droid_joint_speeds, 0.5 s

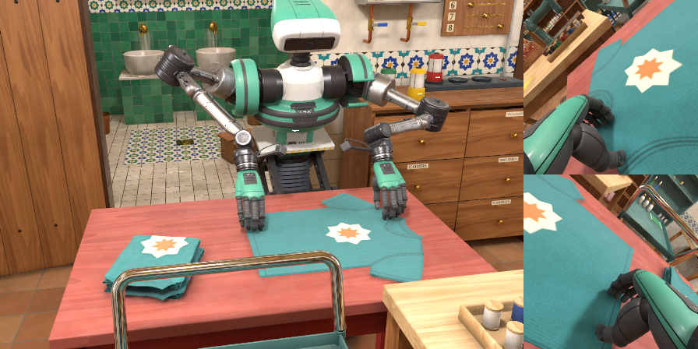R joints -36 130 27 112 59 -37 80, 564 -262 19, 0 0 -100, 100 -5 0, 52, tips 15 14 124, 21 81 125, 4 81 125, -12 81 122, -27 83 109. L joints 81 41 -77 105 42 -74 63, 582 98 18, 0 0 -100, -100 4 0, 52, tips 15 -13 125, 21 -80 125, 4 -80 125, -12 -81 122, -28 -83 109. Torso joints 174. Base. Camera 1802 -507 644, -91 19 -36, 21 98 -1

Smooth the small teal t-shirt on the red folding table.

[-0.03, 0.00, 0.00, -0.01, -0.03, 0.01, 0.02, 0.47, 0.000, 0.002, 0.000, 0.000, -0.002, 0.000, 0.000, -0.002, 0.000, 0.000, -0.002, 0.000, 0.000, -0.002, 0.000, -0.01, 0.00, 0.00, 0.00, -0.01, 0.01, 0.00, 0.46, 0.001, -0.002, 0.000, 0.000, 0.002, 0.000, 0.000, 0.000, 0.000, 0.000, 0.002, 0.000, 0.000, 0.000, 0.000, 0.000, 0.000, 0.000, 0.000]
